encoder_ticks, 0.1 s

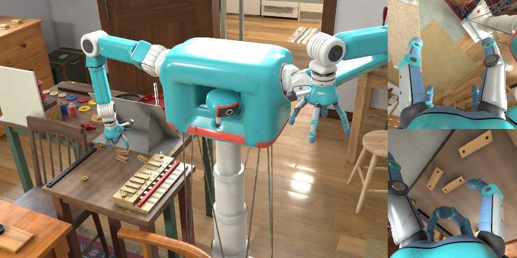R joints -44 96 -43 108 55 -18 29, -49 -576 83, -18 0 -98, 98 0 -18, 71, tips 0 -102 103, 44 0 124, 0 -17 79, -43 0 124. L joints 14 123 14 123 -48 94 -51, 269 379 559, 0 0 -100, 1 -100 0, 126, tips 0 73 123, 73 0 123, 0 -73 123, -73 0 123. Torso joints 632. Base. Camera 1318 573 1162, -76 -41 -50, -45 89 -6
1548,3139,1554,3280,2669,1842,2381,71,0,-102,103,44,0,124,0,-17,79,-43,0,124,2204,3445,2209,3444,1504,3112,1467,126,0,73,123,73,0,123,0,-73,123,-73,0,123,632,0,0,2048

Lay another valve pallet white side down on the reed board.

1601,3070,1513,3201,2774,1844,2346,71,0,-101,102,44,0,124,0,-17,79,-43,0,124,2204,3445,2208,3444,1504,3113,1466,126,0,73,123,73,0,123,0,-73,123,-73,0,123,632,0,0,2048
